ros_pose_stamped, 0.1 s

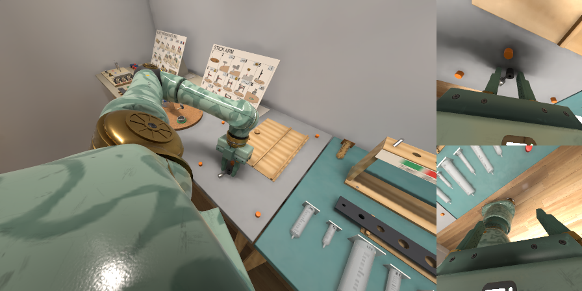R 346 -222 254, 0 0 -100, 0 -100 0, 110. L 320 335 16, -22 -13 -97, 49 -87 1, 33. Base. Head 66 46. Camera 161 74 457, 28 64 -72, 91 -41 0
right_pose: {position: {x: 0.3462, y: -0.2223, z: 0.2538}, orientation: {x: -1.000, y: 0.000, z: 0.002, w: 0.000}}
right_gripper: {position: 0.1100}
left_pose: {position: {x: 0.3199, y: 0.3355, z: 0.0165}, orientation: {x: 0.959, y: 0.253, z: -0.123, w: 0.036}}
left_gripper: {position: 0.0334}
base: {forward: 0.0000, left: 0.0000, turn_left: 0.000}
head: {pan: 1.151, tilt: 0.800}

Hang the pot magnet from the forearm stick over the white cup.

left_pose: {position: {x: 0.3201, y: 0.3354, z: 0.0163}, orientation: {x: 0.959, y: 0.253, z: -0.120, w: 0.032}}
left_gripper: {position: 0.0003}
base: {forward: -0.0001, left: -0.0002, turn_left: 0.000}
